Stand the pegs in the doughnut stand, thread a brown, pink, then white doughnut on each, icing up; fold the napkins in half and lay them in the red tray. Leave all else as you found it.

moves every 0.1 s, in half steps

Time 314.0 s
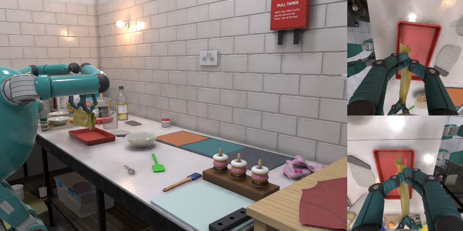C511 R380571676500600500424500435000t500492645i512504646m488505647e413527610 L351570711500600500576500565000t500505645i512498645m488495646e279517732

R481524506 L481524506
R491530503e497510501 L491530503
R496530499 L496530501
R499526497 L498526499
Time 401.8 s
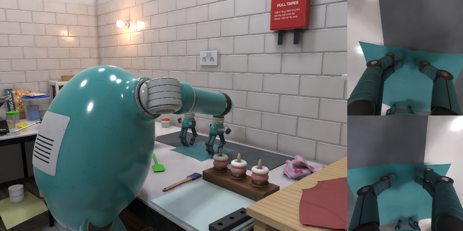C511 R552615612492600494424490436039t500472645i512528647m488528647e545544542 L520615650495600496576506565022t500528645i512489646m488488646e452543636

Rt500501500 L495508496507500492500
Rt500501500
Rt500501500 L498504499
Rt500499500
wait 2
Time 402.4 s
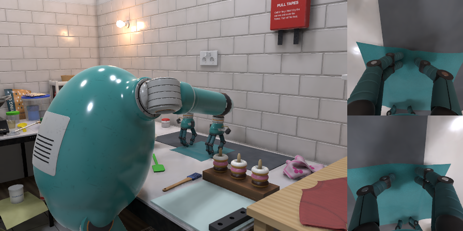C511 R552615612492600494424490436039t500471645i512528647m488528647e545544542 L520615650498600499576502565023t500528645i512489646m488488646e448543638

Lt500489502
Lt500487500
Lt500485499
Lt500482497
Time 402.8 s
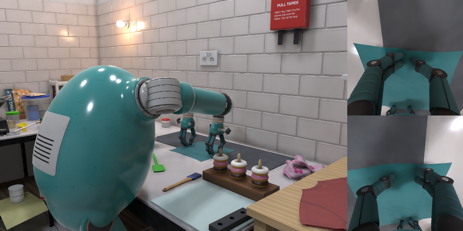C511 R552615612492600494424490436039t500471645i512528647m488528647e545544542 L520615650498600499576502565012t500518646i512489646m488488646e448543638

hold
Rt500500501
hold
hold
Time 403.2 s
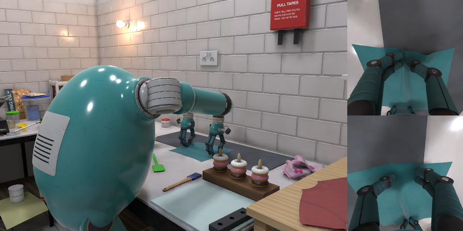C511 R552615612492600494424490436039t500471646i512528647m488528647e545544542 L520615650498600499576503565002t500508645i512489646m488488646e448543638

hold
Ri500491500m500490500
Ri500489500
Ri500489500m500489500
Ri500493500m500493500
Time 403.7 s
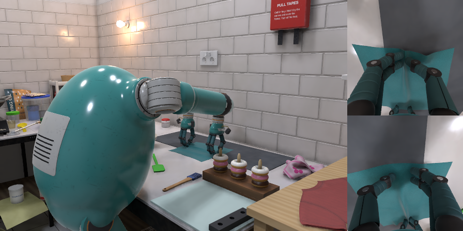C511 R552615612492600494424490436029t500471646i512518647m488517647e545544542 L520615650498600499576503565002t500508645i512489646m488488646e448543638

hold
hold
hold
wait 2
R497508497504500493500e520496484
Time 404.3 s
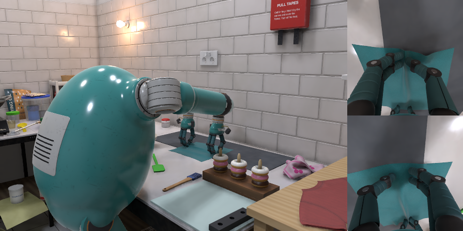C511 R552615612493600494424491436026t500472646i512515647m488515647e545544542 L520615650498600499576503565002t500508645i512489646m488488646e448543638

R497510497511500487500e534496469
R497508495510500491500e525500477
R499506497
Rt500499500
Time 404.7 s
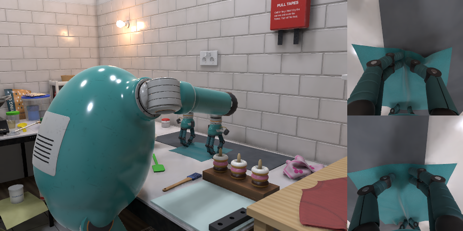C511 R552616611499600500424499435026t500471646i512515647m488515647e550543538 L520615650498600499576503565002t500507645i512489646m488488646e448544638

hold
hold
Rt500514500
Rt500515500
hold
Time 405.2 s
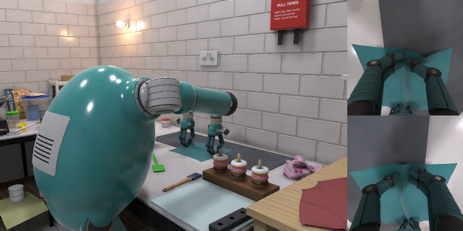C511 R552616612499600500424499435019t500478647i512515647m488515647e550543538 L520615650498600499576503565002t500507645i512489646m488488646e448543638

hold
hold
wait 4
Rt500507499i500494500m500495500 Lt500497501i500504500m500505500
R499504497
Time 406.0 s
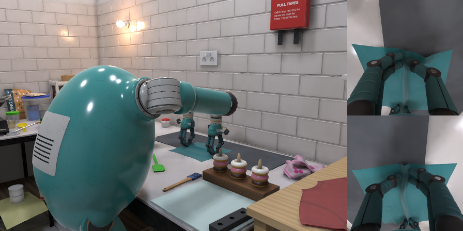C511 R552616611499600500424499435011t500486646i512515647m488514647e550543538 L520615650498600499576503565001t500507645i512489646m488489647e448543638

Rt500507500m500494500 Lt500496500i500505500m500505500
Rt500505500i500493500m500494500 Lt500501500i500506500m500507500
Rt500505500i500498499m500494500 Lm500507499
Rt500506500m500494500 Lt500500499i500507499m500503499
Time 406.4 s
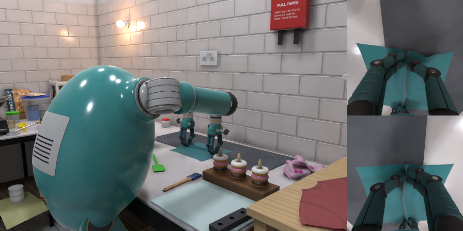C511 R551616611499600499424499435000t500493646i512512648m488508648e550543538 L519615650498600498576503565000t500509646i512492648m488491648e448543638

Rt500506499m500493499 Li500507499
Rt500504498i500495499m500495498 Lt500495498i500504498m500506498
Rt500510495i500491497m500490496 Lt500490495i500508496m500509496
Rt500514493i500487496m500486494 Lt500485493i500511494m500512495
Rt500516492i500487495m500485493 Lt500485493i500513495m500512495
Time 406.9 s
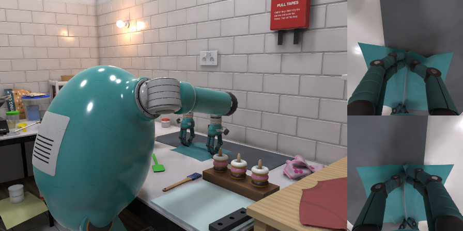C511 R551616611499600500424499435000t500493647i512509647m488508648e550543538 L519615650497600498576503565000t500508646i512492647m488493647e448543638

Ri500488495 Li500513495
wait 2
R502504501 L501504503
R502500501 L502500501
R500496500 L502496501
R501490498 L501492503
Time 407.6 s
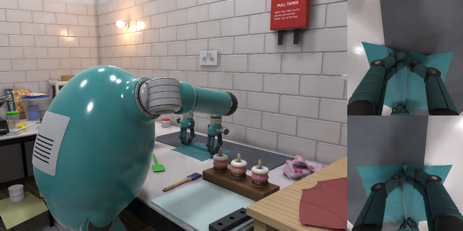C511 R551615611499600500424499435000t500493647i512509647m488508648e550543538 L520614650497600498576503565000t500507645i512494647m488494647e448543638

R501484498 L499486502501500498500
R501482498 L500482500m500511495
R500480500 L498480499
R500478500 L498478499t500487494
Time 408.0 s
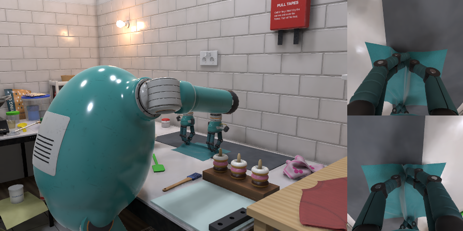C511 R551611611499600500424499435000t500493647i512509647m488508648e551541538 L520611650498600499576502565000t500506645i512501644m488494647e447541639

R498478499 L499478502
R499478497 L500478500
R499482497 L500480500m500512495
R500486500 L500484500
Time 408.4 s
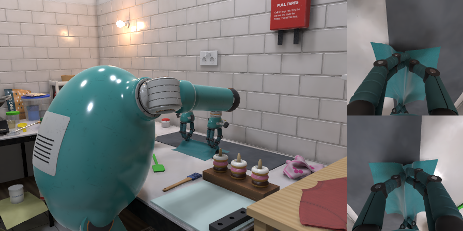C511 R551607611499600500424499435000t500493647i512509647m488508648e552539537 L520606650498600499576502565000t500506645i512501644m488494647e447539640

R500492500
L498498499
hold
hold
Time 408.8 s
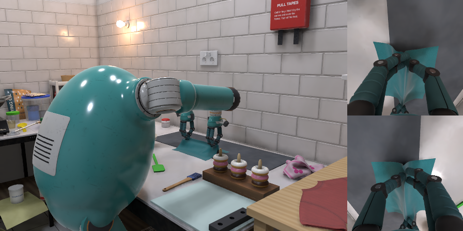C511 R551605611499600500424499435000t500493647i512509647m488508648e552538537 L519605650498600499576502565000t500506645i512501644m488494647e446538640

R500490500 L500492500
R500480500 L500480500501500498500
R500470500 L500468500
R499464497 L499462502
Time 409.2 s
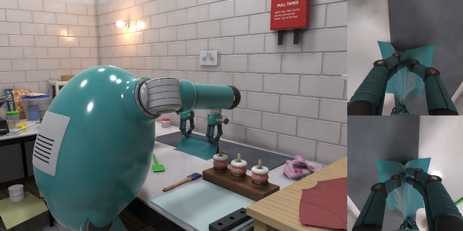C511 R551602611499600500424499435000t500493647i512509647m488508648e553536537 L519601650499600499576501565000t500506645i512501644m488494647e446536641

R501456498 L499456502
R501450498501500498500 L500452500
R501448498e505466497 L501448498
R502446494e505464497 L503446497503500499500
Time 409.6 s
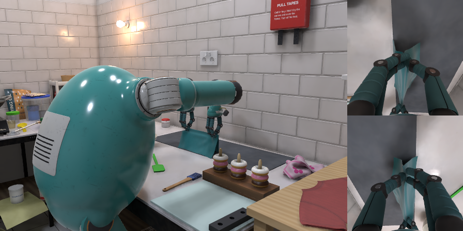C511 R551591611500600500424500435000t500493647i512509647m488508648e554531536 L519590650499600499576501565000t500506645i512502644m488494647e445531641

R505446491 L508446494
R509450486 L512450489
R513454481500502500500 L516452484500502500500
R514454477500504500500 L519454481500504500500
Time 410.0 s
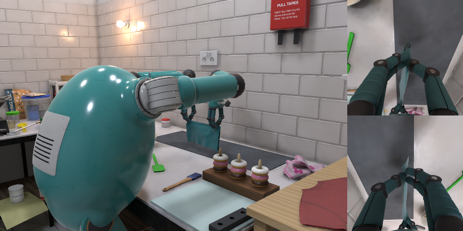C511 R553580608500600500423500436000t500493647i512509647m488508648e556525533 L522579647500600500577500564000t500506645i512502644m488494647e447526640

R515456473500506500500 L522456478500506500500
R518458470498506499500 L525458477500506500500
R518462470 L527462477500504500500
R518466472499504502500 L524466479500504500500
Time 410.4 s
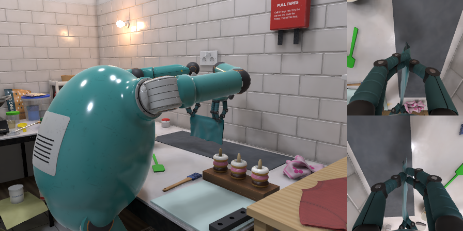C511 R556571602500600500421500439000t500493647i512509647m488508648e560520528 L527570643500600500579500561000t500506645i512502644m488494647e453521637

R514472477 L519472481
R513476481500504500500 L515476486500502500500
R509482486 L512484489500502500500
R506486489 L509488492
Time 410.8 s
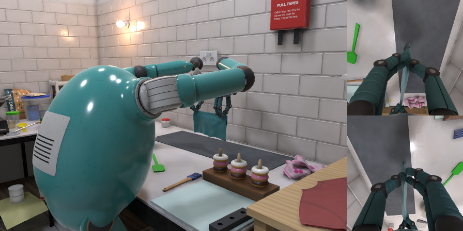C511 R559566598500600500419500441000t500493647i512509647m488508648e562518524 L531565639500600500580500560000t500506645i512502644m488494647e457518634

L503494497
hold
L500500500
hold
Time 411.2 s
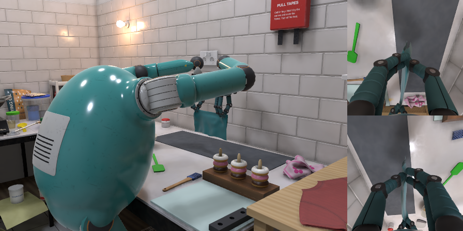C511 R559565598500600500419500441000t500493647i512509647m488508648e562518523 L531564639500600500580500559000t500506645i512502644m488494647e457518634

hold
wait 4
B498501500
B491505500
B481511501
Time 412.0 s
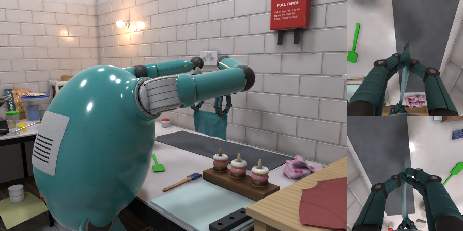C511 R559565597499600500419500441000t500493647i512509647m488508648e561518523 L530564638500600500580500559000t500506645i512502644m488494647e456518633

B470518502
R492494497 B461523502
B454527502
B449530502
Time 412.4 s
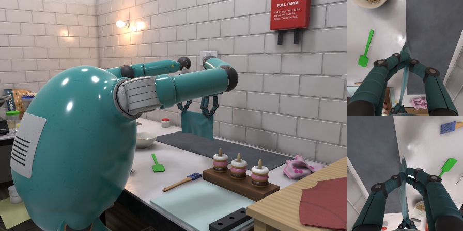C511 R540565594500600500420500440000t500493647i512509647m488508648e543518519 L511564634500600500580500560000t500506645i512502644m488494647e437518629

B445532502
B444533503
B445533503
B448531502
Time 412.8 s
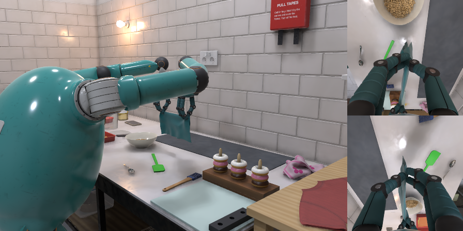C511 R512565588500600500420500440000t500493647i512509647m488508648e516518514 L483564628500600500580500561000t500506645i512502644m488494647e409518622

B453528502
B460523502
B468518502
B478513501
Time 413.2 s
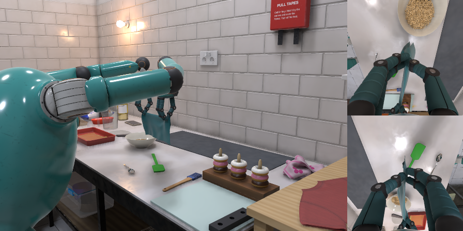C511 R493564583500600500421500439000t500493647i512509647m488508648e496518509 L464564624500600500579499561000t500506645i512502644m488494647e389518617

B488507500
B497503500
B501502500
B502505500
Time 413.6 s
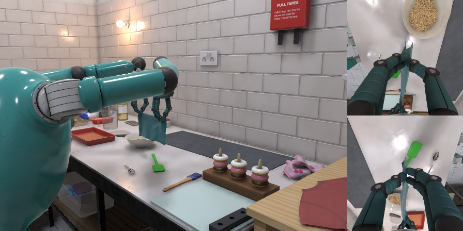C511 R488565583500600500421500439000t500493647i512509647m488508648e492518509 L459564623500600500579500561000t500506645i512502644m488494647e385518617

B502508501
B502511501
B502514501
B503516501
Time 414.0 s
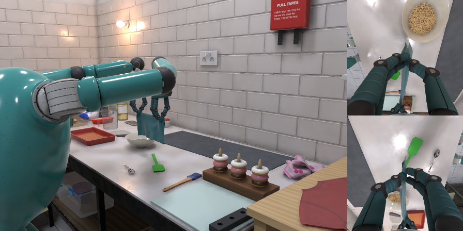C511 R486565586500600500421500439000t500493647i512509647m488508648e490518513 L457564626500600500579500561000t500506645i512502644m488494647e382518621

L499500502 B504518501
B505521501
B506523501
B506525501
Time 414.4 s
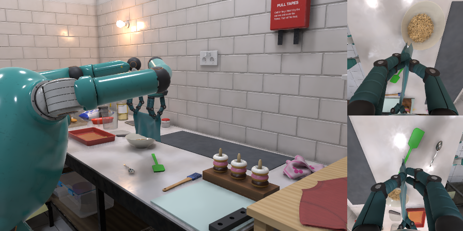C511 R480565595500600500421500439000t500493647i512509647m488508648e485518521 L451564635500600500579500561000t500506645i512502644m488494647e377518628

B506527502
B507529502
B508531502
B508533502
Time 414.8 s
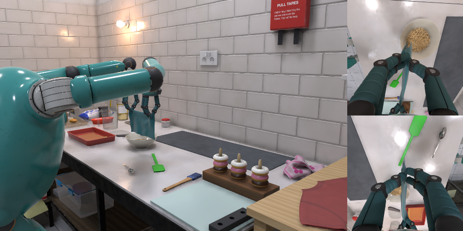C511 R474565604500600500421500438000t500493647i512509647m488508648e478518532 L445564645500600500579500562000t500506645i512502644m488494647e370518639

B508534502
B508535502
B509536502
B509538502
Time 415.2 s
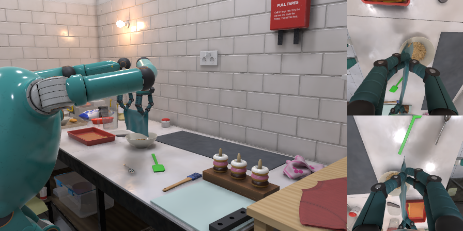C511 R464565620500600500422500438000t500493647i512509647m488508648e470518546 L434564660500600500578500562000t500506645i512502644m488494647e361518652

B509539502
B510540502
B510540503
B510540503
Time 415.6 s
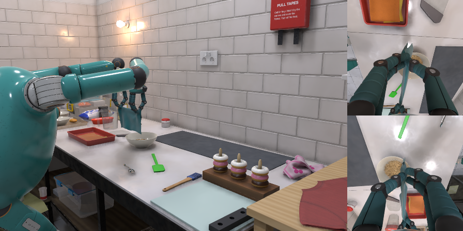C511 R454565636500600500422500437000t500493647i512509647m488508648e460518562 L424564676500600500578500563000t500506645i512502644m488494647e350518667

B509540502
B510540502
B510540502
B509540503
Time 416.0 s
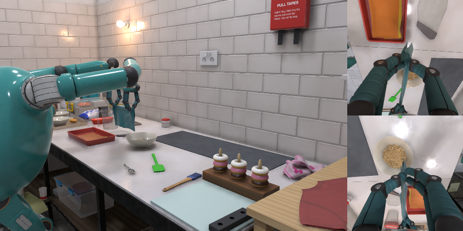C511 R443565652500600500423500437000t500493647i512509647m488508648e450518578 L413564691500600500577500563000t500506645i512502644m488494647e340518682

B509539502
B509539502
B509538502
B509536502
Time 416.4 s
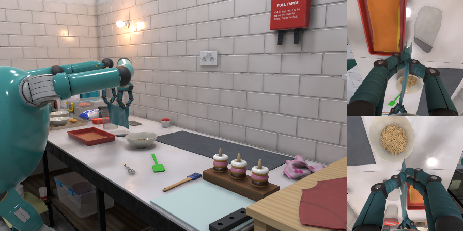C511 R434565665500600500423500436000t500493647i512509647m488508648e440518593 L404564704500600500577500564000t500506645i512502644m488494647e329518697

B509534502
B508533502
B507532502
B507530502
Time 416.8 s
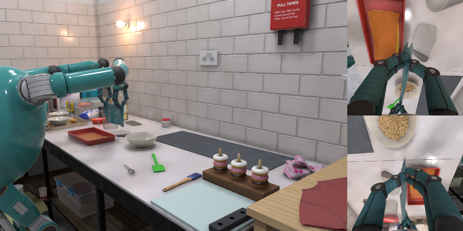C511 R424565680500600500423500436000t500493647i512509647m488508648e432518606 L394564719500600500577500564000t500506645i512502644m488494647e320518709

B507528502
B506526502
B506524501
B505522501
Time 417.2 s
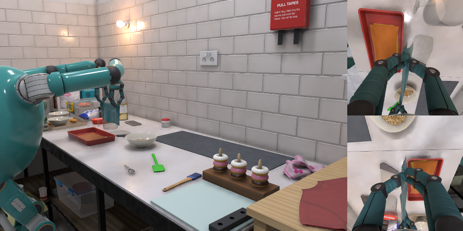C511 R417565690500600500424500435000t500493647i512509647m488508648e425518616 L386564729500600500576500565000t500506645i512502644m488494647e313518719

B505519501
B504516501
B503514501
B503512501
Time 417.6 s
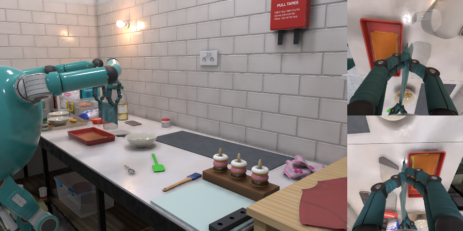C511 R413565697500600500424500435000t500493647i512509647m488508648e421518623 L382564736500600500576500565000t500506645i512502644m488494647e308518725

B502509501
B502507500
hold
hold
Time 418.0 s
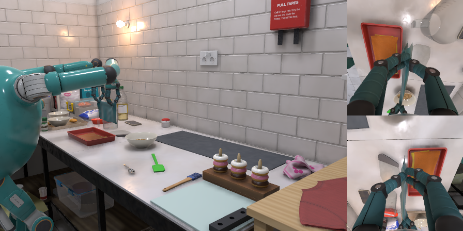C511 R411565699500600500424500435000t500493647i512509647m488508648e419518626 L380564738500600500576500565000t500506645i512502644m488494647e306518728

hold
hold
hold
hold
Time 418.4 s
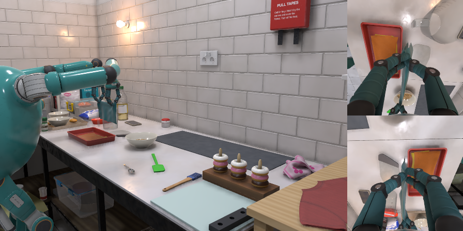C511 R411565699500600500424500435000t500493647i512509647m488508648e419518626 L380564738500600500576500565000t500506645i512502644m488494647e306518728

R500500500 L500500500
hold
hold
hold
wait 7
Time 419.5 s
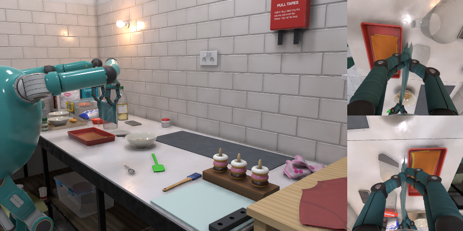C511 R411565699500600500424500435000t500493647i512509647m488508648e419518626 L380564738500600500576500565000t500506645i512502644m488494647e306518728

hold
hold
hold
hold
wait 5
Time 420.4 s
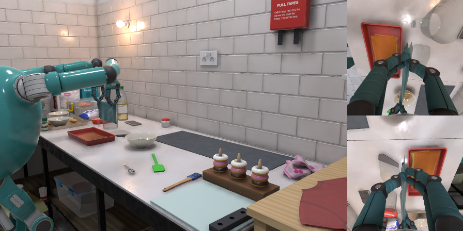C511 R411565699500600500424500435000t500493647i512509647m488508648e419518626 L380564738500600500576500565000t500506645i512502644m488494647e306518728

hold
hold
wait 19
R500508500 L499508502
R500516500 L499516502
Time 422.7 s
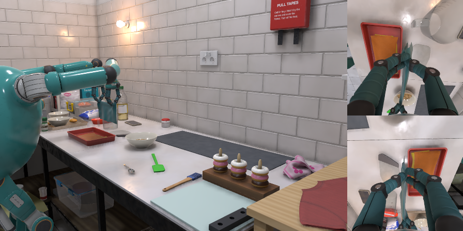C511 R411565699500600500424500435000t500493647i512509647m488508648e419518626 L380564738500600500576500565000t500506645i512502644m488494647e306518728

R499524502 L499524504
R499526502 L499526504
R499532502 L499532504
R499536502 L499534504500502500500
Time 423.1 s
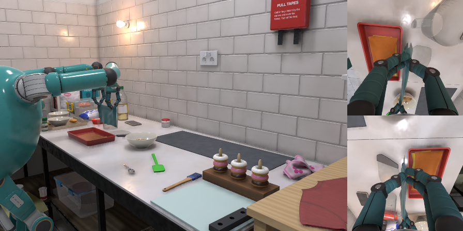C511 R411571700500600500424500435000t500493647i512509647m488508648e419521626 L380570739500600500576500565000t500506645i512502644m488494647e306521728

R499536504 L498538506
R499536504500502500500 L498536506
R499538502 L499538504
R500538500 L497538503
